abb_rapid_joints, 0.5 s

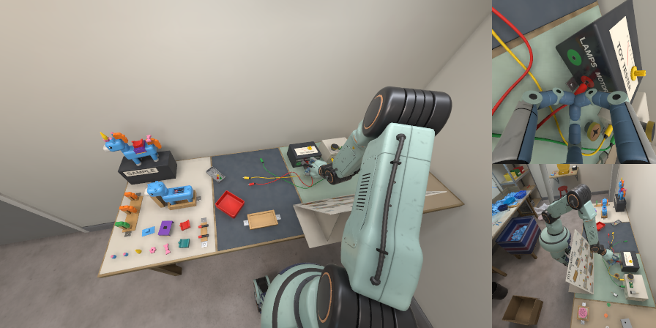R joints 32 47 117 144 34 -112, 513 -245 37, 68 -7 -73, 33 -86 39, 1, tips 0 -7 134, 5 5 131, -10 7 133. Torso joints 305. Base. Camera 44 196 748, 61 -11 -78, -18 -98 0
MoveAbsJ [31.6,46.9,116.8,144.3,34.3,-111.5], vmax, fine, tool0;
g_MoveTo 1.3;
Set_thumb [0.0,-6.6,134.1];
Set_index [4.9,5.2,131.2];
Set_middle [-9.7,7.4,133.0];
Set_torso [305.1];
Set_base [0.0,0.0,0.0];

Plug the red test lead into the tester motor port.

MoveAbsJ [31.4,47.1,116.5,144.4,34.3,-111.5], vmax, fine, tool0;
g_MoveTo 0.0;
Set_thumb [0.0,3.1,127.1];
Set_index [-2.1,-1.0,125.1];
Set_middle [0.0,0.1,125.5];
Set_base [-0.1,0.0,0.0];
